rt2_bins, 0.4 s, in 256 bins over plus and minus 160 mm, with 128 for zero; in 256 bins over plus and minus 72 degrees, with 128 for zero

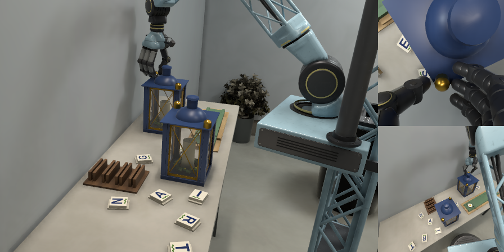R 780 -136 235, 0 0 -100, 23 97 0, 34, tips 0 -30 176, 30 27 178, 0 28 178, -30 27 178. Camera -131 1209 651, 44 -81 -38, -87 -50 7

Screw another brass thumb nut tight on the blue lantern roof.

0 128 128 128 128 128 129 210 128 132 129 128 125 128 128 125 129 128 125 128
